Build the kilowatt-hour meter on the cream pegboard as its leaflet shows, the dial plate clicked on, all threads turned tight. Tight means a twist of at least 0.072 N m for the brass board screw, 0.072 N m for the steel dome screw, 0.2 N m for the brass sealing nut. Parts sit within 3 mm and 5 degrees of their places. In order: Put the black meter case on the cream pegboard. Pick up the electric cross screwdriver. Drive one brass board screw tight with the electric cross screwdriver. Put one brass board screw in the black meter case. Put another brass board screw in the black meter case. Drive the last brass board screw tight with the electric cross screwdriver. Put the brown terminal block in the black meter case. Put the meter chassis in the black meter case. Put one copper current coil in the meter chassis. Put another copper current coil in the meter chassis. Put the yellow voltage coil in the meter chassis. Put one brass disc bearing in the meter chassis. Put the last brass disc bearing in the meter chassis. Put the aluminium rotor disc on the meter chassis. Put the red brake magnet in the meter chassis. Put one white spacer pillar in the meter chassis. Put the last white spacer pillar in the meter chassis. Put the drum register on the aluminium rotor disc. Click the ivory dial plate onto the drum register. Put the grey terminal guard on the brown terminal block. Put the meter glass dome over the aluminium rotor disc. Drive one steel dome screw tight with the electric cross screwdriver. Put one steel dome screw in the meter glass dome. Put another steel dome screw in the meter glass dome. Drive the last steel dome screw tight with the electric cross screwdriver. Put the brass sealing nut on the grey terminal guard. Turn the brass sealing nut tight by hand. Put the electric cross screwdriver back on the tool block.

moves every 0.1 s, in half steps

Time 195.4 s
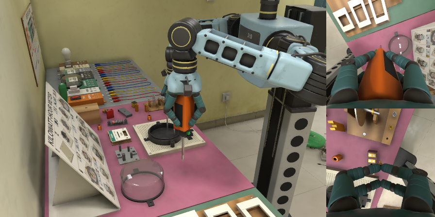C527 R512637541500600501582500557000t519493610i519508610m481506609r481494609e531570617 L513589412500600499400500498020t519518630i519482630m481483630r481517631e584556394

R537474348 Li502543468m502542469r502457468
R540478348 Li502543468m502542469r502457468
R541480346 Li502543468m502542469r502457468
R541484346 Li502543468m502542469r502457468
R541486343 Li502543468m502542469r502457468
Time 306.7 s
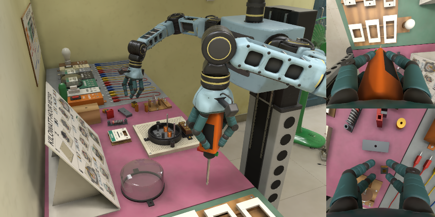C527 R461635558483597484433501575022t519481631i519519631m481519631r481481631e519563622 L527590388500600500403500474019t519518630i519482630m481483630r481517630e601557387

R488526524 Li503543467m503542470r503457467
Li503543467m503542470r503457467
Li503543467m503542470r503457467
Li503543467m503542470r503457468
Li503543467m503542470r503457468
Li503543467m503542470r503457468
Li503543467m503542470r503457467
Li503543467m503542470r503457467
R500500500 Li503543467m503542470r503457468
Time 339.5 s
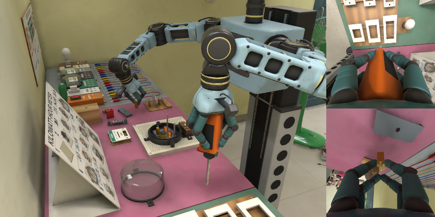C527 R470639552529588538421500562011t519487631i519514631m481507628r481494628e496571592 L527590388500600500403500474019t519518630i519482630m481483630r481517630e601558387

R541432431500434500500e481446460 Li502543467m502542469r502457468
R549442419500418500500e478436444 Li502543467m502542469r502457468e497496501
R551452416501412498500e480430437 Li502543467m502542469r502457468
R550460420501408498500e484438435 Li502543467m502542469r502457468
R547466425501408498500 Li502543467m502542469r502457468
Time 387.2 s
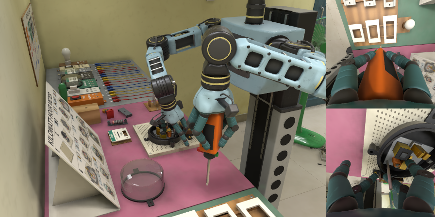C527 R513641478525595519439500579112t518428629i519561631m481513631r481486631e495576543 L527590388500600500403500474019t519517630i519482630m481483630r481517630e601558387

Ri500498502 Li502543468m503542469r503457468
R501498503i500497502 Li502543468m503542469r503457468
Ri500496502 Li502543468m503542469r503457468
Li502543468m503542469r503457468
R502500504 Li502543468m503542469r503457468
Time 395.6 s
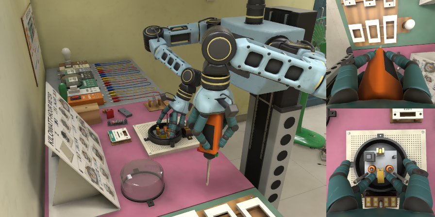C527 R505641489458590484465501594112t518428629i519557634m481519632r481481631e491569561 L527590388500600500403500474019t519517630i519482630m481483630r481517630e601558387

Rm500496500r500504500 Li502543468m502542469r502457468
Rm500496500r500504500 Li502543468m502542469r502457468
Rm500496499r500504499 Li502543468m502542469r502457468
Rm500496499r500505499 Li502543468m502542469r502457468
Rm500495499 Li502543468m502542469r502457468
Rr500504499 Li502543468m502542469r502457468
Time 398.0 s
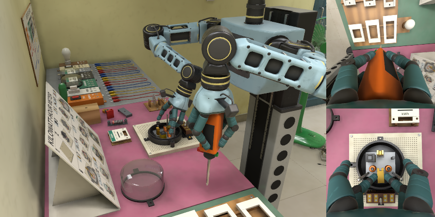C527 R504637489458590484465501594112t518428629i519557634m481515631r481486631e490567561 L527590388500600500403500474019t519517630i519482630m481483630r481517630e601558387

Li502543468m502542469r502457468
Li502543468m502542469r502457468
Li502543468m502542469r502457468
R501494503 Li502543468m502542469r502457468
R501478503 Li502543468m502542469r502457468
R501456503 Li502543468m502542469r502457468
R502428504 Li502543468m502542469r502457468
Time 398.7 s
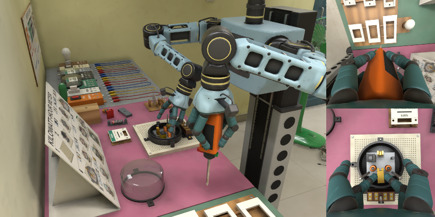C527 R505635489459590484465501594112t518428629i519557634m481515631r481486631e490566562 L527590388500600500403500474019t519517630i519482630m481483630r481517630e601558387

R502412511500508500500 Li502543468m502542469r502457468
R500422534500530500500 Li502543468m502542469r502457468
R499442560500552500500e501472516 Li502543468m502542469r502457468
R499466575502570501500 Li502543468m502542469r502457468
R499482579502578501500 Li502543468m502542469r502457468
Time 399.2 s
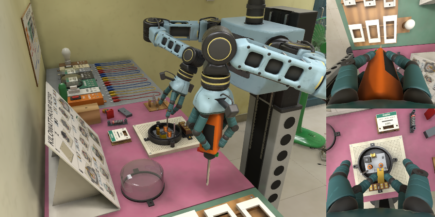C527 R504622496456590492485501599112t518428629i519557634m481515631r481486631e490560565 L527590388500600500403500474019t519517630i519482630m481483630r481517630e600558387

R498492574502580501500e501486503 Li502543468m502542469r502457468
R497496571500582500500e502474504 Li502543468m502542469r502457468
R498500567500582500500e503460502 Li502543468m502542469r502457468
R498504567503582499500e503464507 Li502543468m502542469r502457468
R499508565503582499500e505464503 Li502543468m502542469r502457468
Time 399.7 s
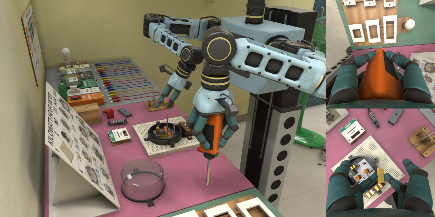C527 R504621508458590513533501594112t518428629i519557634m481515631r481486631e491555566 L527590388500600500403500474019t519517630i519482630m481483630r481517630e601558387

R497514564503582499500e503480509 Li502543468m502542469r502457468
R498522562500582500500 Li502543468m502542469r502457468
R498532559500582500500 Li502543468m502542469r502457468
R498548552500582500500 Li502543468m502542469r502457468
R496562544500578500500 Li502543468m502542469r502457468
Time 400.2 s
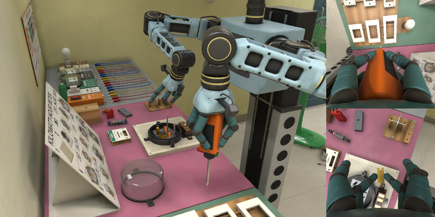C527 R503625520472590533577501564112t518428629i519557634m481515631r481486631e491555570 L527590388500600500403500474019t519517630i519482630m481483630r481517630e601558387

R498578530502566501500 Li502543468m502542469r502457468
R499582519502550501500 Li502543468m502542469r502457468
R500574510500530500500 Li502543468m502542469r502457468
R501556506 Li502543468m502542469r502457468
R502534504 Li502543468m502542469r502457468
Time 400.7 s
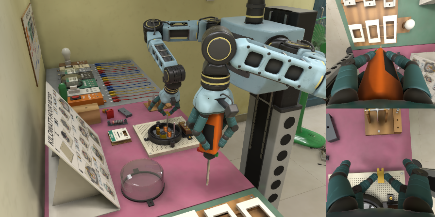C527 R503640525486590542595500530112t518428629i519557634m481515631r481486631e490564570 L527590388500600500403500474019t519517630i519482630m481483630r481517630e601558387

Li502543468m502542469r502457468
Li502543468m502542469r502457468
Li502543468m502542469r502457468
Li502543468m502542469r502457468
Li502543468m502542469r502457468
R502502504 Li502543468m502542469r502457468
R502506504 Li502543468m502542469r502457468
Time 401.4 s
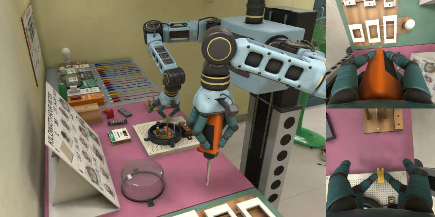C527 R503642525487590542595500530112t518428629i519557634m481515631r481486631e490565570 L527590388500600500403500474019t519517630i519482630m481483630r481517630e601558387

R502510504 Li502543468m502542469r502457468
R501512503 Li502543468m502542469r502457468
R502510501 Li502543468m502542469r502457468
R502508501 Li502543468m502542469r502457468
R502506501 Li502543468m502542469r502457468
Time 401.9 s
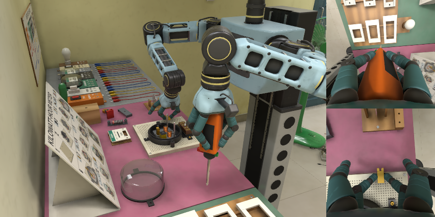C527 R503644525487590542595500530112t518428629i519557634m481515631r481486631e490566570 L527590388500600500403500474019t519517630i519482630m481483630r481517630e601558387

R501500503 Li502543467m502542469r502457468
Li502543467m502542469r502457468
Rm500498500 Li502543468m502542469r502457468
Li502543468m502542469r502457468
Li502543468m502542469r502457468
Rm500497499 Li502543468m502542469r502457468
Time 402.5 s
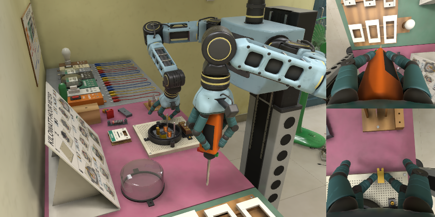C527 R503644525487590542595500530112t518428629i519557634m481515632r481486631e490566570 L527590388500600500403500474019t519517630i519482630m481483630r481517630e601558387

Rm500505500r500495500 Li502543468m502542469r502457468
Rm500504499r500496499 Li502543468m502542469r502457469
Li502543468m502542469r502457469
Rm500504500r500495500 Li502543468m502542469r502457468
Rm500505500r500497500 Li502543468m502542469r502457468
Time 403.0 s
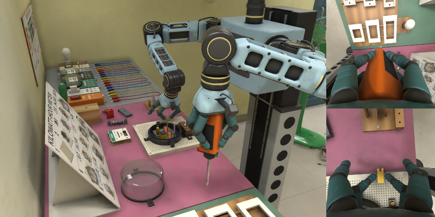C527 R503644525487590542595500530112t518428629i519557634m481518631r481481631e490566570 L527590388500600500403500474019t519517630i519482630m481483630r481517630e601558387

Rm500503501r500498501 Li502543468m502542469r502457468
Rm500503501 Li502543468m502542469r502457469
Rm500501501 Li502543468m502542469r502457469
Rm500500501 Li502543468m502542469r502457468
Li502543468m502542469r502457468
Rm500499501 Li502543468m502542469r502457468
Li502543468m502542469r502457469
R501500503 Li502543468m502542469r502457469
Li502543468m502542469r502457468
Li502543468m502542469r502457468
Rm500501499 Li502543468m502542469r502457468
R501496503m500502499 Li502543468m502542469r502457469
R501492503 Li502543468m502542469r502457469
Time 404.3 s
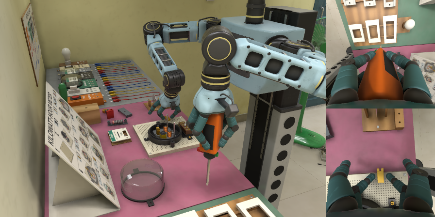C527 R503644525487590542595500530112t518428629i519557634m481521632r481479631e490566570 L527590388500600500403500474019t519517630i519482630m481483630r481517630e601558387

R499492509490498498500m500501500 Li502543468m502542469r502457468
R497494515477496494500m500499500 Li502543468m502542469r502457468
R496500524465496488500 Li502543468m502542469r502457468
R493504527459498486500 Li502543468m502542469r502457469
R493508527456498486500 Li502543468m502542469r502457469
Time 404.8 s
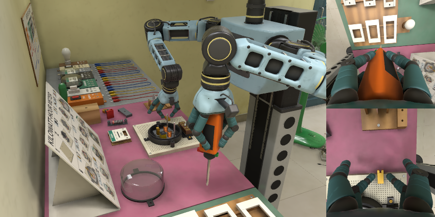C527 R502644527491595528595500531112t518428629i519557634m481521631r481479631e492565582 L527590388500600500403500474019t519517630i519482630m481483630r481517630e601558387

R493512524458500488500 Li502543468m502542469r502457468
R495516518462500488500 Li502543468m502542469r502457468
R496516512470500491500 Li502543468m502542469r502457468
R498512506480500494500 Li502543468m502542469r502457469
Li502543468m502542469r502457469
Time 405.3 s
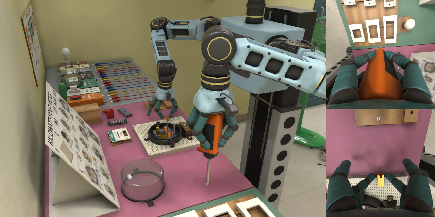C527 R501647530498600505595500532112t518428629i519557634m481521631r481479631e498567599 L527590388500600500403500474019t519517630i519482630m481483630r481517630e601558387

R501502503 Li502543468m502542469r502457468
Li502543468m502542469r502457468
Li502543468m502542469r502457468
Li502543468m502542469r502457469
Li502543468m502542469r502457469
R502502501 Li502543468m502542469r502457468
R502504501 Li502543468m502542469r502457468
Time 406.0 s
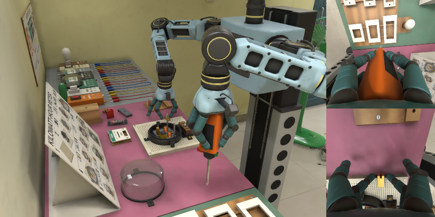C527 R501647530499600503595500532112t518428629i519557634m481521631r481479631e499567600 L527590388500600500403500474019t519517630i519482630m481483630r481517630e601558387

Li502543468m502542469r502457468
Li502543468m502542469r502457469
Li502543468m502542469r502457469
Li502543468m502542469r502457468
R502500501 Li502543468m502542469r502457468
Li502543468m502542469r502457468
Rm500496500r500504500 Li502543468m502542469r502457469
Li502543468m502542469r502457469
Rm500496500r500504500 Li502543468m502542469r502457468
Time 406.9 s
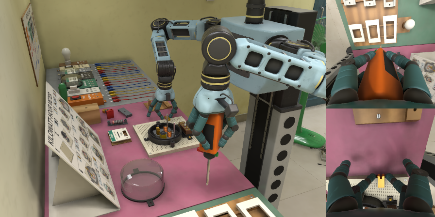C527 R501648529499600503595500532112t518428629i519557634m481519631r481482632e499567600 L527590388500600500403500474019t519517630i519482630m481483630r481517630e601558387

Rm500496499r500504499 Li502543468m502542469r502457468
Rm500496499r500504499 Li502543468m502542469r502457468
Rm500496499r500504499 Li502543468m502542469r502457469
Rm500496500r500504500 Li502543468m502542469r502457469
Li502543468m502542469r502457468
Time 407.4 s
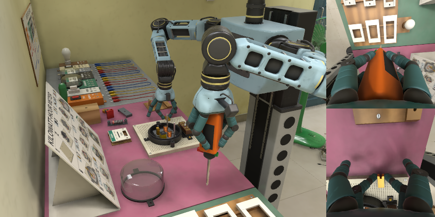C527 R501648529499600503595500532112t518428629i519557634m481515631r481485631e499567600 L527590388500600500403500474019t519517630i519482630m481483630r481517630e601558387

Li502543468m502542469r502457468
Li502543468m502542469r502457468
Li502543468m502542469r502457469
Li502543468m502542469r502457469
Li502543468m502542469r502457468
Li502543468m502542469r502457468
Li502543468m502542469r502457468
Li502543468m502542469r502457469
R502498501 Li502543468m502542469r502457469
R502494501 Li502543468m502542469r502457468
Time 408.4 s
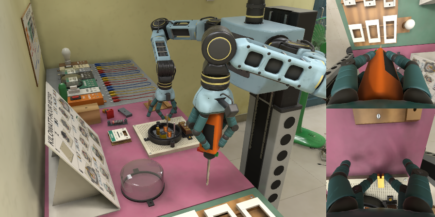C527 R501648529499600503595500532112t518428629i519557634m481515632r481485632e499567600 L527590388500600500403500474019t519517630i519482630m481483630r481517630e601558387

R503490499 Li502543468m502542469r502457468
R503488499 Li502543468m502542469r502457468
R504486498 Li502543468m502542469r502457469
R502486497 Li502543468m502542469r502457469
R503486495 Li502543468m502542469r502457468
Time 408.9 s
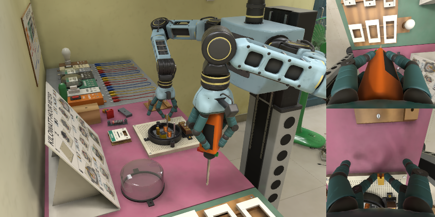C527 R502645529499600503595500532112t518428629i519557634m481515632r481485632e499566600 L527590388500600500403500474019t519517630i519482630m481483630r481517630e601558387

R503488495 Li502543468m502542469r502457468
Li502543468m502542469r502457468
R503494499 Li502543468m502542469r502457469
Li502543468m502542469r502457469
Li502543468m502542469r502457468
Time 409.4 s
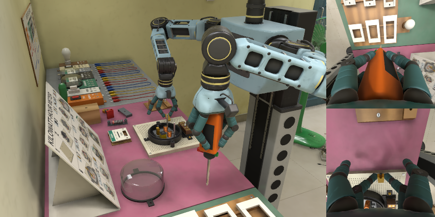C527 R502644528499600503595500532112t518428629i519557634m481515632r481485632e498566599 L527590388500600500403500474019t519517630i519482630m481483630r481517630e601558387

Li502543468m502542469r502457468
Li502543468m502542469r502457468
Li502543468m502542469r502457469
R502496501498500499500 Li502543468m502542469r502457469
R502494497 Li502543468m502542469r502457468
R505490493 Li502543468m502542469r502457468
R505488489500500500500 Li502543468m502542469r502457468
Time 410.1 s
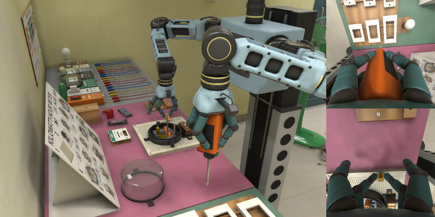C527 R502643527499600503595500532112t518428629i519557634m481515632r481485632e498566599 L527590388500600500403500474019t519517630i519482630m481483630r481517630e601558387

R507486486503500502500 Li502543468m502542469r502457469
R507486483509500504500 Li502543468m502542469r502457469
R508488481520500506500 Li502543468m502542469r502457468
R508488481529500511500e466486413 Li502543468m502542469r502457468
R508490481535500512500 Li502543468m502542469r502457468
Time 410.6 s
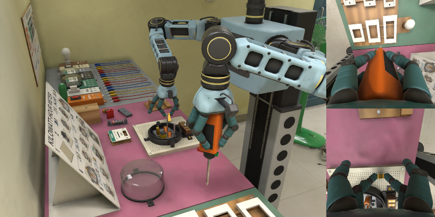C527 R503641524496599511595500532112t518428629i519557634m481515632r481485632e495565591 L527590388500600500403500474019t519517630i519482630m481483630r481517630e601558387

R508490481540500513500 Li502543468m502542469r502457469
R508492481540500513500 Li502543468m502542469r502457469
R509492484538500512500 Li502543468m502542469r502457468
R507494486531500512500 Li502543468m502542469r502457468
R507496490523500509500 Li502543468m502542469r502457468
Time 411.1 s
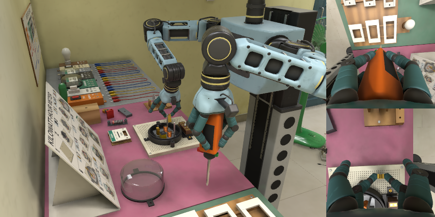C527 R504639521489593534595500531112t518428629i519557634m481515632r481485632e490563571 L527590388500600500403500474019t519517630i519482630m481483630r481517630e601558387

R506498495515500506500 Li502543468m502542469r502457469
Li502543468m502542469r502457469
R502500501 Li502543468m502542469r502457469
Li502543468m502542469r502457468
Li502543468m502542469r502457468
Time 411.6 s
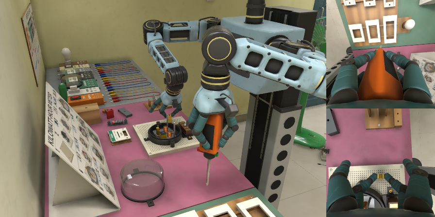C527 R505639520486590542595500531112t518428629i519557634m481515632r481486632e490564565 L527590388500600500403500474019t519517630i519482630m481483630r481517630e601558387

Li502543468m502542469r502457468
Li502543468m502542469r502457469
R501500503 Li502543468m502542469r502457469
R501502503 Li502543468m502542469r502457469
R502502501 Li502543468m502542469r502457468
R504500498 Li502543468m502542469r502457468
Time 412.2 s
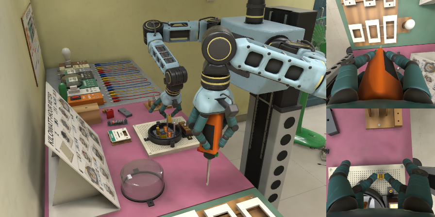C527 R504639520486590542595500531112t518428629i519557634m481515632r481486632e490564565 L527590388500600500403500474019t519517630i519482630m481483630r481517630e601558387

R505500493 Li502543468m502542469r502457468
R506500492 Li502543468m502542469r502457469
R506500492 Li502543468m502542469r502457469
R505500493 Li502543468m502542469r502457469
R503500495 Li502543468m502542469r502457468
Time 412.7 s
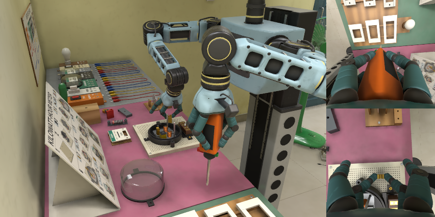C527 R505639518486590542595500531112t518428629i519557634m481515632r481486632e490564563 L527590388500600500403500474019t519517630i519482630m481483630r481517630e601558387

R502500497 Li502543468m502542469r502457468
Li502543468m502542469r502457469
Li502543468m502542469r502457469
Li502543468m502542469r502457469
Li502543468m502542469r502457468
Li502543468m502542469r502457468
Li502543468m502542469r502457468
Li502543468m502542469r502457469
R502500501 Li502543468m502542469r502457469
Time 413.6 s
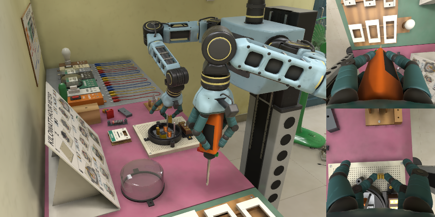C527 R505639517486590542595500531112t518428629i519557634m481515632r481486632e490564563 L527590388500600500403500474019t519517630i519482630m481483630r481517630e601558387

R503500499 Li502543468m502542469r502457469
Li502543468m502542469r502457468
Li502543468m502542469r502457468
Li502543468m502542469r502457469
Li502543468m502542469r502457469
Li502543468m502542469r502457469
Li502543468m502542469r502457468
Rm500495499r500506499 Li502543468m502542469r502457468
Rm500485494r500515494 Li502543468m502542469r502457468
Li502543468m502542469r502457469
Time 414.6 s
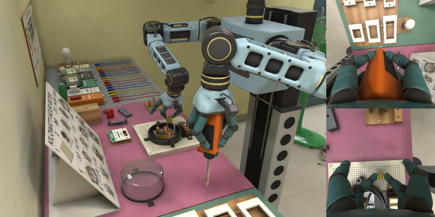C527 R505639517486590542595500531112t518428629i519557634m481514632r481487632e490564562 L527590388500600500403500474019t519517630i519482630m481483630r481517630e601558387

Li502543468m502542469r502457469
R501500503 Li502543468m502542469r502457469
Li502543468m502542469r502457468
Li502543468m502542469r502457468
Li502543468m502542469r502457469
Li502543468m502542469r502457469
Li502543468m502542469r502457469
Li502543468m502542469r502457468
Li502543468m502542469r502457468
Li502543468m502542469r502457468
Li502543468m502542469r502457469
Li502543468m502542469r502457469
R501498503 Li502543468m502542469r502457469
R501484503 Li502543468m502542469r502457468
R501464503500498500500 Li502543468m502542469r502457468
R503436502500486500500 Li502543468m502542469r502457469
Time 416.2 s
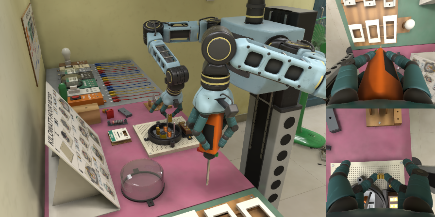C527 R505637517486590542595500532112t518428629i519557634m481514632r481487632e490563563 L527590388500600500403500474019t519517630i519482630m481483630r481517630e601558387

R503416502500470500500e503440507 Li502543468m502542469r502457469
R503406495500448500500e507418500 Li502543468m502542469r502457469
R503410485500430500500e511416495 Li502543468m502542469r502457468
R503426471502420501500 Li502543468m502542469r502457468
R501444460502414501500 Li502543468m502542469r502457468
